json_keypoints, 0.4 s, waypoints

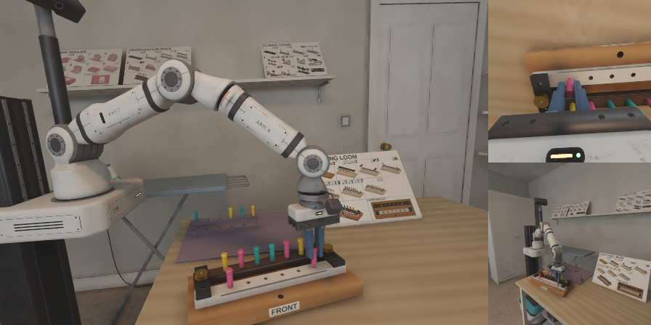R 720 -200 100, 1 -1 -100, -98 -22 0, 14. Base. Camera 550 -695 406, 2 99 -15, 100 -3 -6
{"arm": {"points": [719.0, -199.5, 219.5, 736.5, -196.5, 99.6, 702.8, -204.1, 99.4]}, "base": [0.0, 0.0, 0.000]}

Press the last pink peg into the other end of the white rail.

{"arm": {"points": [719.5, -200.2, 206.4, 729.7, -198.1, 86.5, 709.7, -202.5, 86.4]}, "base": [0.8, 0.0, 0.000]}
